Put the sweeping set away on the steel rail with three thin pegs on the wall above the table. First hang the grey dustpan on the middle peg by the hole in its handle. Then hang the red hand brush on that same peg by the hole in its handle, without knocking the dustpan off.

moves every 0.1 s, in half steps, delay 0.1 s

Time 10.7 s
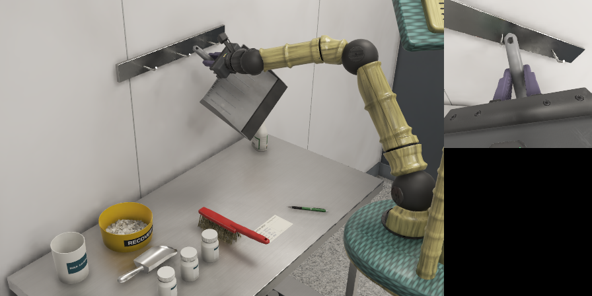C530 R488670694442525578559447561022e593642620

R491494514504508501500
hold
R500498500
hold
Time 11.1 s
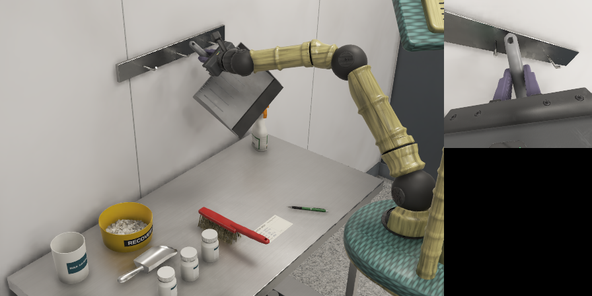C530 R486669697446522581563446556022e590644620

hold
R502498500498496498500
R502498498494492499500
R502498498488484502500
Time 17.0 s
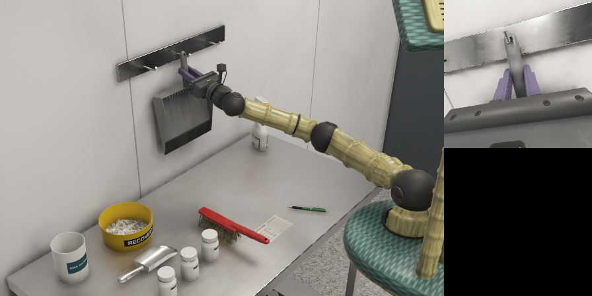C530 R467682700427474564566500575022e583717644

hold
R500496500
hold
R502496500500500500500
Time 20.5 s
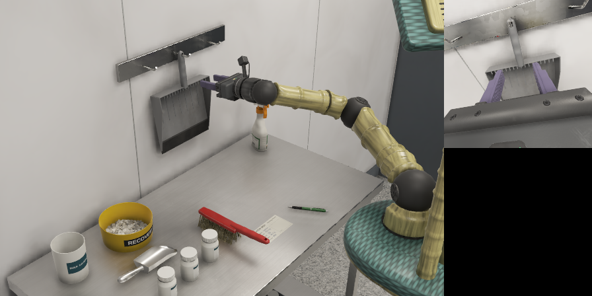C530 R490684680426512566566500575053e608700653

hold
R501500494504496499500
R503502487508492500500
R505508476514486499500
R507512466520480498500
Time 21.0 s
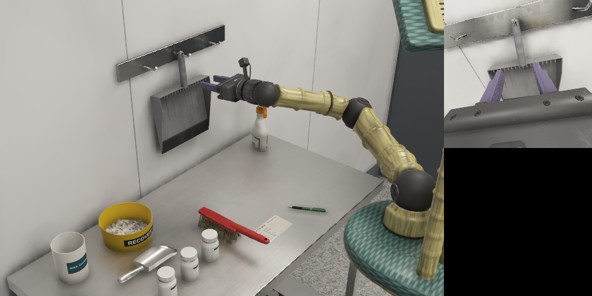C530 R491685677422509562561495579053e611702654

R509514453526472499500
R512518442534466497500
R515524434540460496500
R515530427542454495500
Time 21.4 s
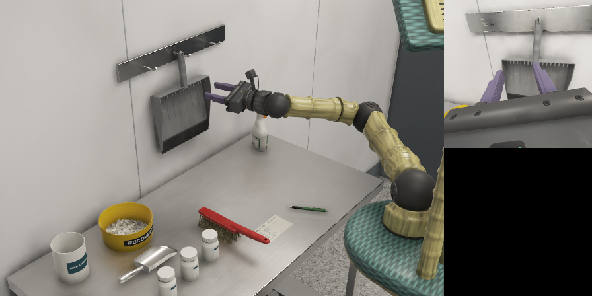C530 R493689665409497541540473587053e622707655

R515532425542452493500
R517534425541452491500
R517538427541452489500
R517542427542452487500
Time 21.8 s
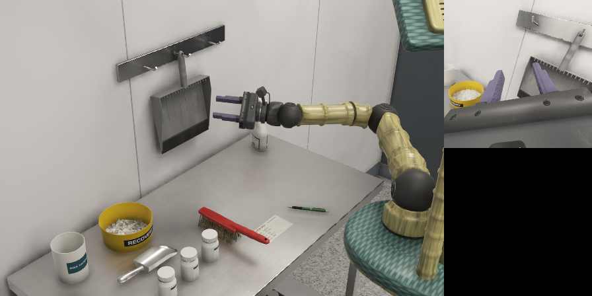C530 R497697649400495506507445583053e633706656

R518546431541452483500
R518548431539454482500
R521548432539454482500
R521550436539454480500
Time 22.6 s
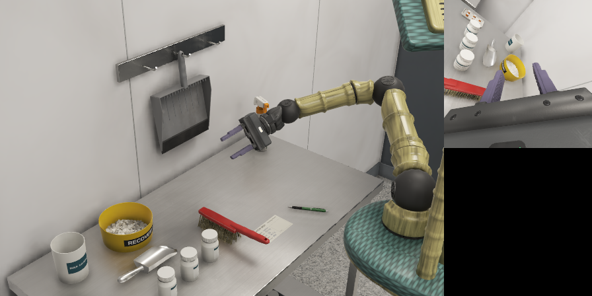C530 R506719621423538449446418521053e628677650

R524556448539460471500
R525558452541460469500
R523558454541462469500
R522558459541464469500
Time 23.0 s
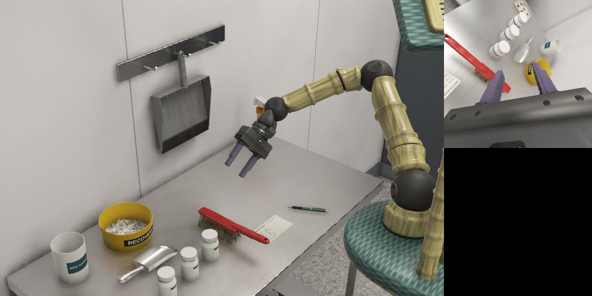C530 R512732610450568446430432479053e613661642

R524560460540464467500
R525560464540466465500e412452439
R524562466540470467500e411462437
R522564467541474469500e408472433
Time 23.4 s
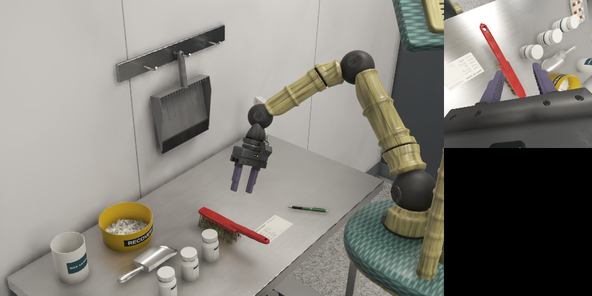C530 R517745602482591462426462444053e594651629

R520564469537476472500
R519560472532480475500
R516550478524486479500
R511542483517490484500
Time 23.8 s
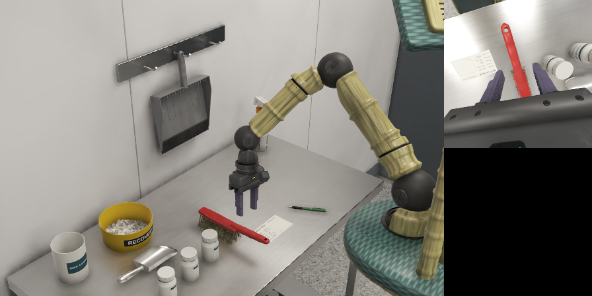C530 R521758596505599484432491427053e577649616

R508530488512492491500
R505518493509494494500
R504508497
hold
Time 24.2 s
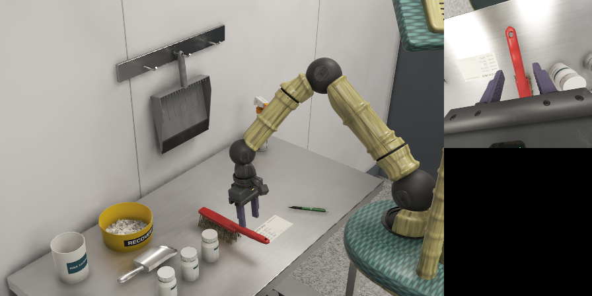C530 R522763594511599491435500424053e572651612

R500500500
hold
hold
hold
R502506500
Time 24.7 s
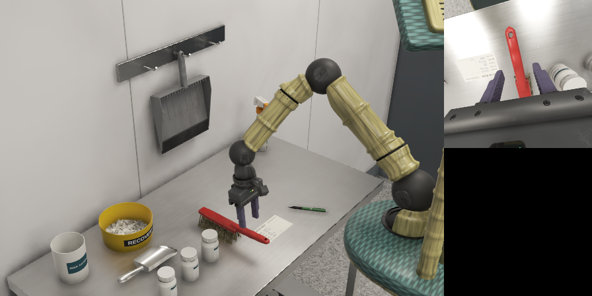C530 R522763594511599491435500424053e572651612

R504514497500502500500
R505526495
R509536494500502500500
R509542492500502500500
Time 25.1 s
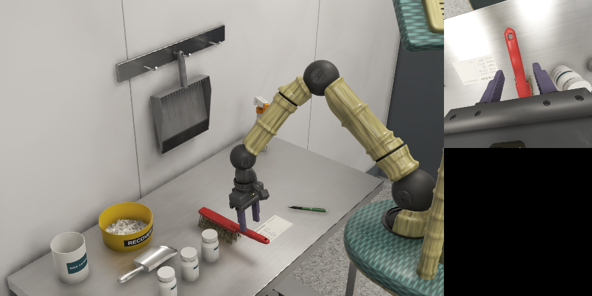C530 R523769594510599491434500425053e569653612

R509542494500502500500
R507536494500502500500e487522507
R505530495
R502520498
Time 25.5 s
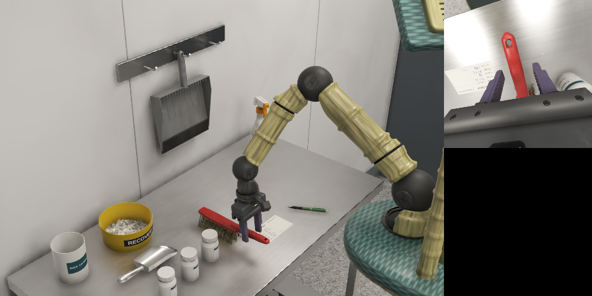C530 R525777592510599490433500426053e566657613

R502510498
R500504500
hold
hold
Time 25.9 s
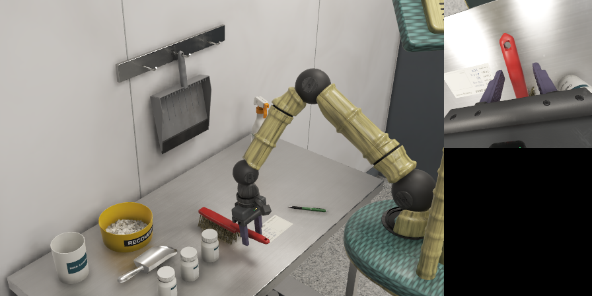C530 R525779592510599490433500426053e565659612

R500498500500500500460
R502498500500500500460
R502498500500500500460
R500500500
hold
R500500500500500500464
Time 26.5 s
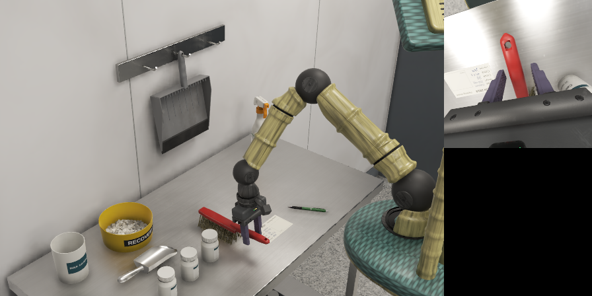C530 R525779592510599490433500426025e565658612

hold
hold
hold
hold
R498492500498500498500
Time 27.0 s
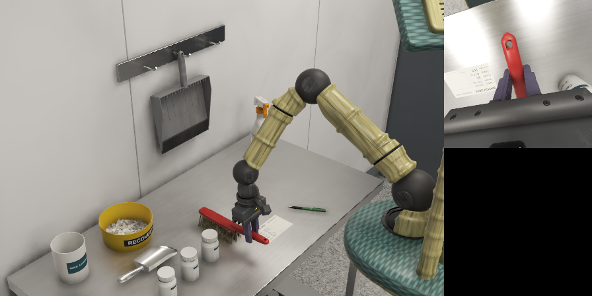C530 R525779592510599490433500426022e565658612

R496484503495500495500
R493472508492500489500
R490458510487500484500
R487442515482502481500
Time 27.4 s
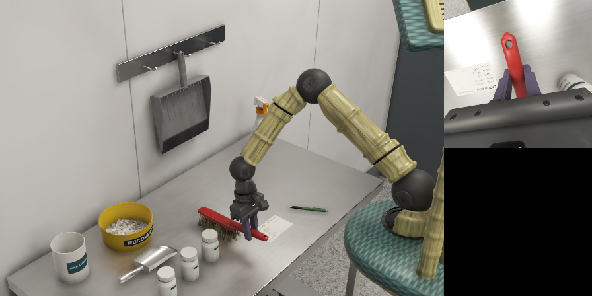C530 R524774593517597485433500426022e567661616

R483430518479502480500
R478420523479504480500
R477416525481506479500e499518513
R479412527485514485500
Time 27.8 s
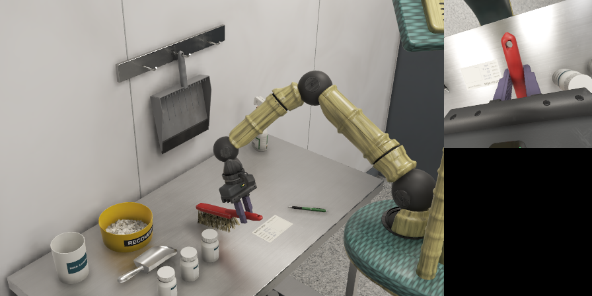C530 R520758598532590469431499428022e568665620

R483412526488522490500
R485410526493532495500
R485410526496540499500
R482410530498548500500
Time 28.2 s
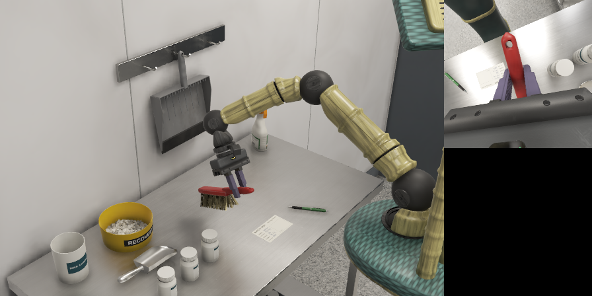C530 R516739603530584455418499443022e572660621

R481412535498554502500e542466505
R480416539496558503500
R476418544495560505500
R474424550497560505500
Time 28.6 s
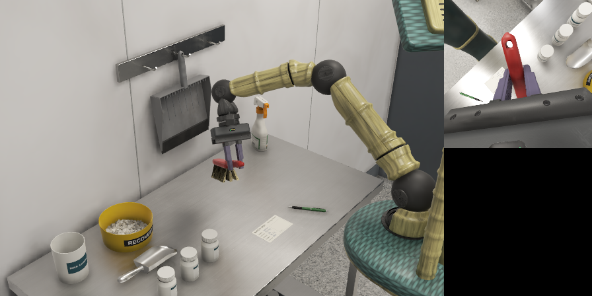C530 R511720611508583444402497481022e581653622

R473430555497560505500
R471434557497560507500
R470436561498558509500
R470438563498558509500
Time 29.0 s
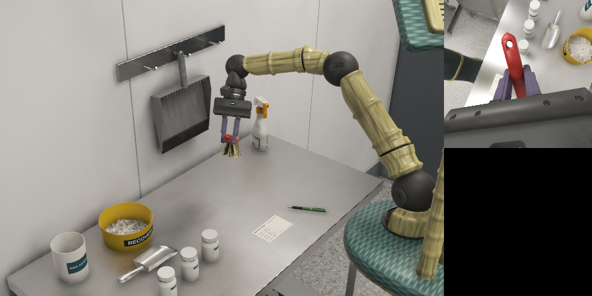C530 R505705623479581445404494527022e588648622

R471442565500560508500
R471444567500560510500
R472446569500560510500e524474489
R472450571502560510500e520476488
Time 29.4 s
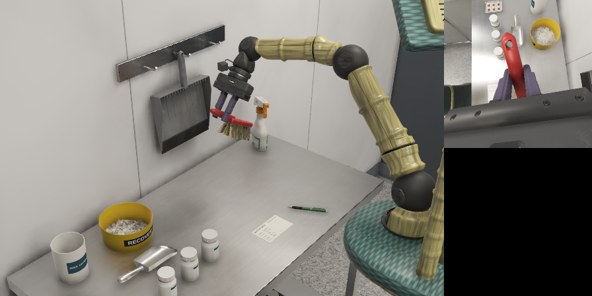C530 R498693638451577459426489566022e593642620

R472454573504558509500
R474456573504558511500
R474458573504560511500
R475462577506560509500
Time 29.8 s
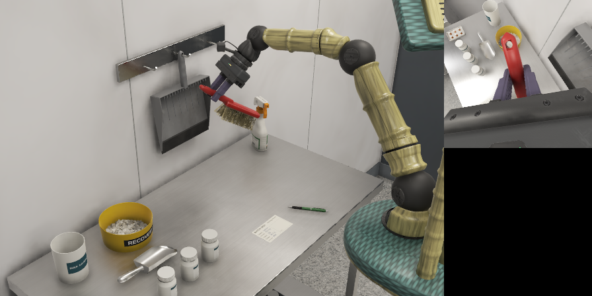C530 R492683654433573486463484592022e595638615

R475466577508558509500
R477468576510556508500
R481472575510554508500
R482476571510548508500
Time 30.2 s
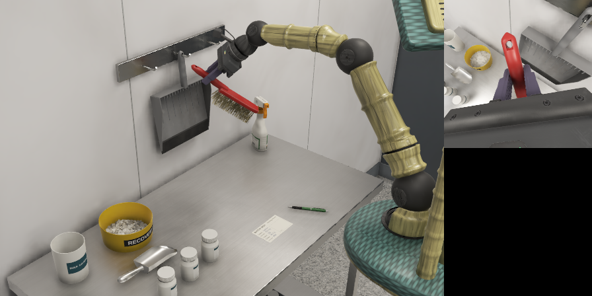C530 R486676671429567520507478597022e588637609

R483482563509542506500
R486488550507532503500
R490490539507524503500
R495494526504516501500
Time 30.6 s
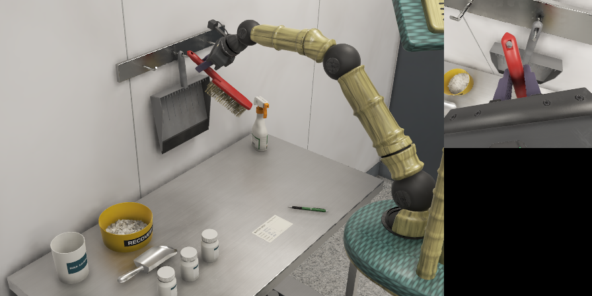C530 R483672684435562543535474590022e579640607

R497496515502508500500
R499496506502504500500
hold
hold
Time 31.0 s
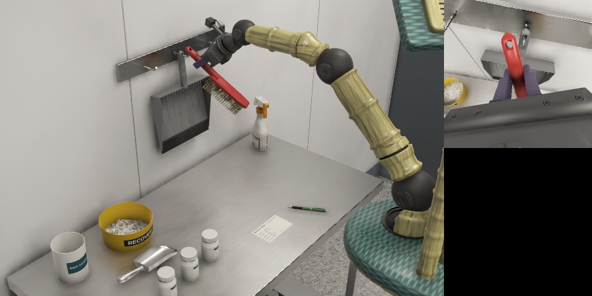C530 R482672687437561548541473587022e577641606

hold
hold
R502502500
hold
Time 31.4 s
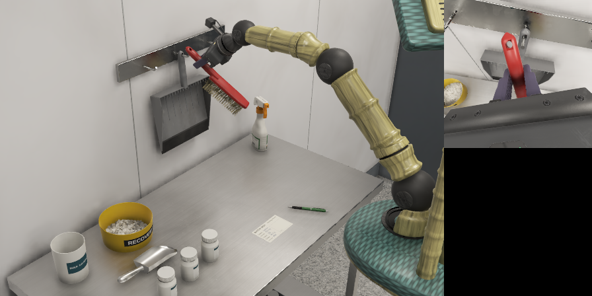C530 R482672687437561548541473587022e577641606

R502500500500500498500
hold
R502498498
hold
R504498501
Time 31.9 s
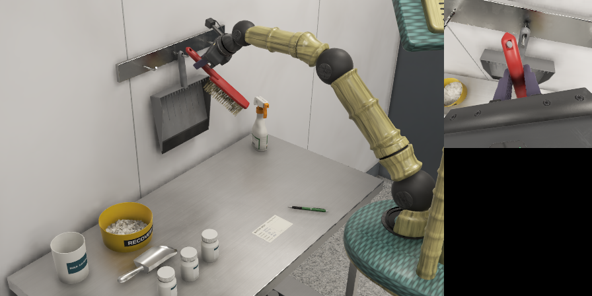C530 R482672687437561548540473587022e577641606

R507500505500500498500
R508502507499500496500
R508502509
R508502509501500496500
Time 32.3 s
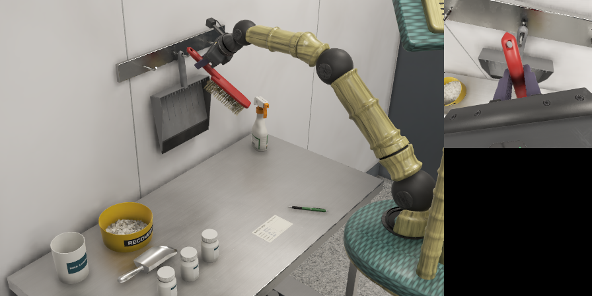C530 R483673689438562548540473587022e578642607

R508502509
R506504507
R504504507
R504504507
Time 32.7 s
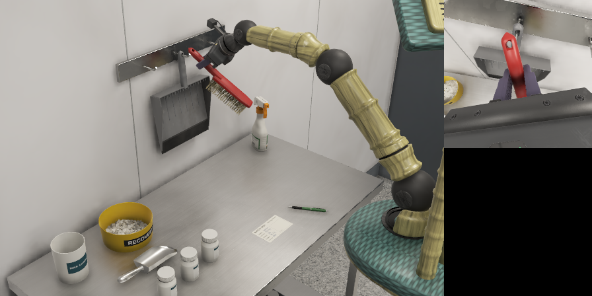C530 R484674691438562548540472587022e578643609

R502504508
R497506507
R495506505
R495506503
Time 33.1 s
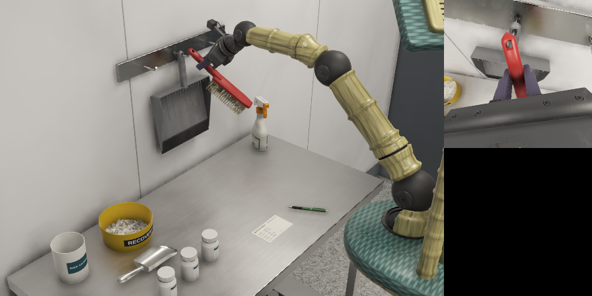C530 R483676692438562548540472587022e577645610

R496506503
R496506503
R497506505500500500500
R495506505
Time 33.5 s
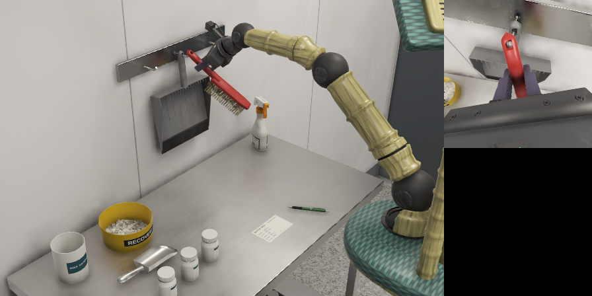C530 R482677693438562548540472587022e576646611

R495506505502500502500
R495506503
R496504503503500504500
R495504505505500505500
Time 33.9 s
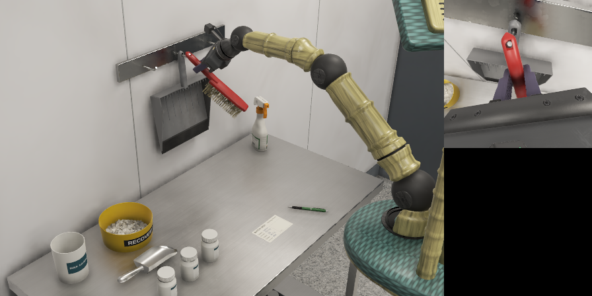C530 R481679695437560549541471587022e575647612

R495504505508500507500
R495504505508500507500
R495506505505500505500
R495506505508500507500
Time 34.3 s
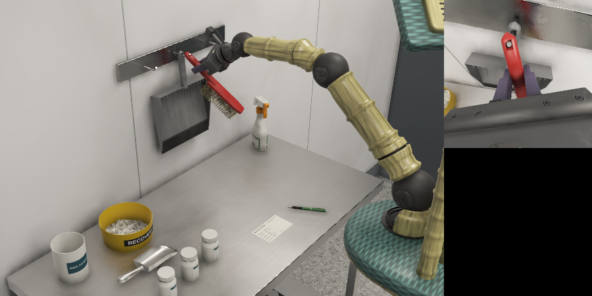C530 R480680696433553552542469585022e576646612

R493508506510500510500
R493506506510500510500
R493506506510500508500
R491506506510500508500
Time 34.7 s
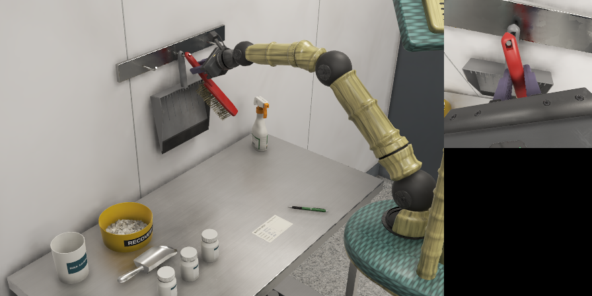C530 R478681697428541557546467582022e578645612

R491506506510500508500
R491506508510500508500
R491504508509500506500
R491504506506500507500
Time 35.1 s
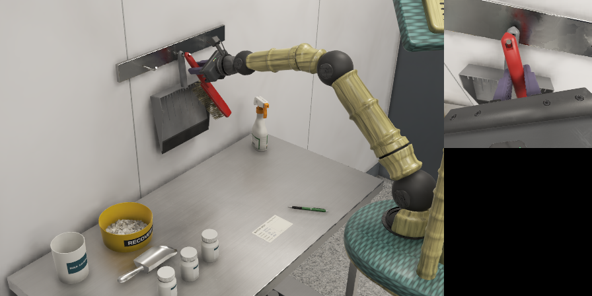C530 R477681699426530560549464579022e580646615

R490506502499504513500
R489506498493506516500
R489506498489508515500
R489506496487508515500
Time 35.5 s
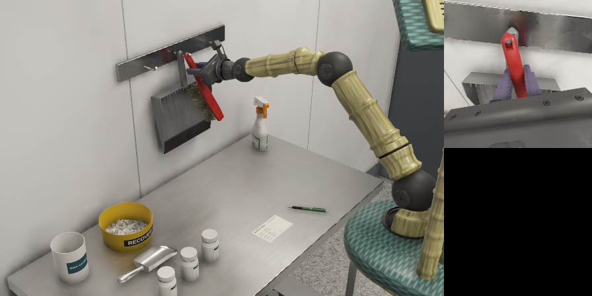C530 R475682698425523562556474578022e579648616

R489504496487506515500
R489504496487506515500
R489504496487506515500
R489502496487506517500
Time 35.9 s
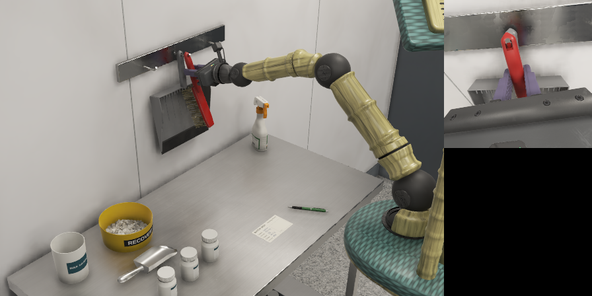C530 R473682697425518564563489577022e578649616

R489502496487506517500
R493502497492504510500
hold
hold
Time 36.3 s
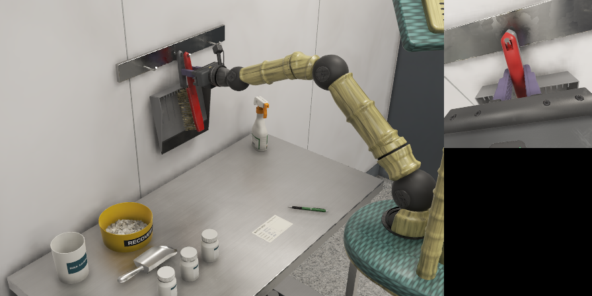C530 R471682697426515565566499575022e577650616

R500500500
hold
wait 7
R500500500500500500520
hold
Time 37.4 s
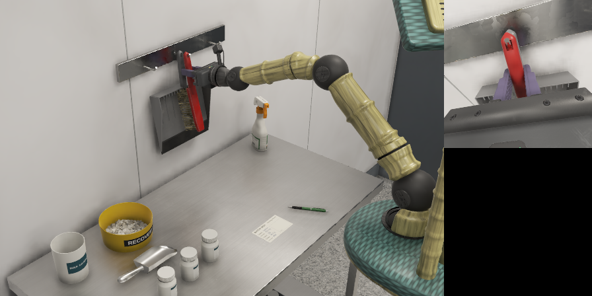C530 R471682697426515565566499575037e577650616

hold
hold
R504498497
R505498495
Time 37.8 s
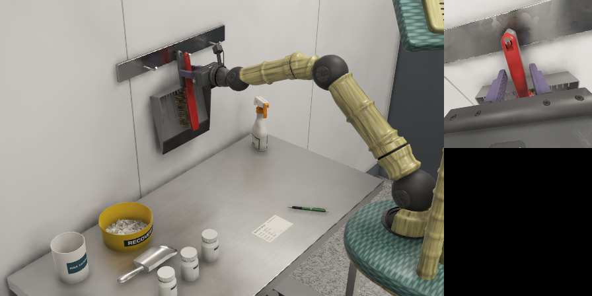C530 R471682697426515565566499575042e577650616

R512498489e516488501
R521494481e527480501
R531490473498500498500
R536490468495500495500
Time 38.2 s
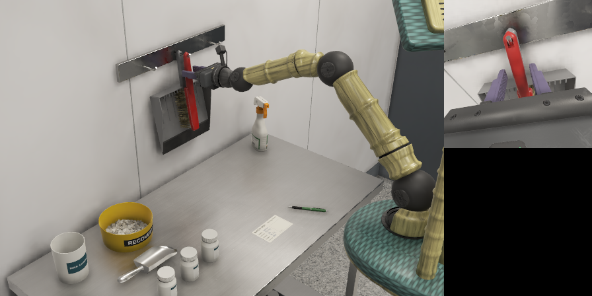C530 R476681693426516565566500575042e582645615

R541492463492500491500
R545496460487500486500
R547498460484500481500
R546500458481500475500
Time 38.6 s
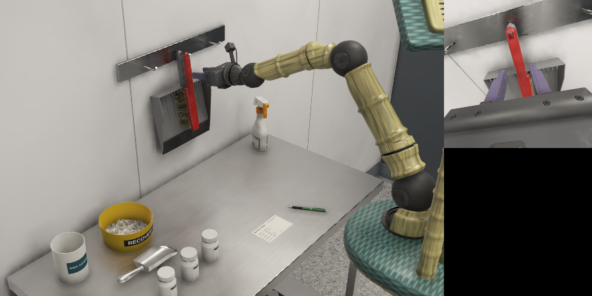C530 R485680685428529563566500575042e588634606

R544502458479500476500
R541498461481500479500
R535498470484502483500
R525498481489502488500
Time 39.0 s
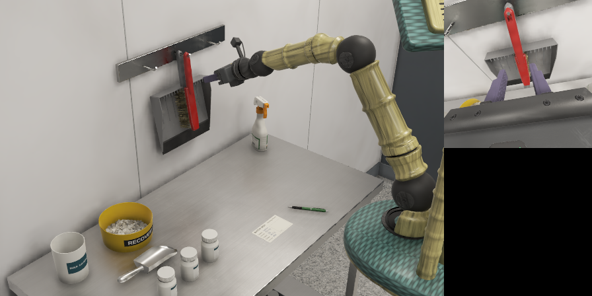C530 R494680676434548558566500575042e587627590

R514500489494500493500
hold
hold
hold
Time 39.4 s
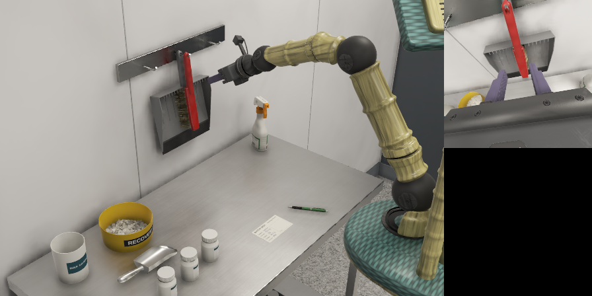C530 R496680675436551557566500575042e586626588

hold
R500500500
hold
hold
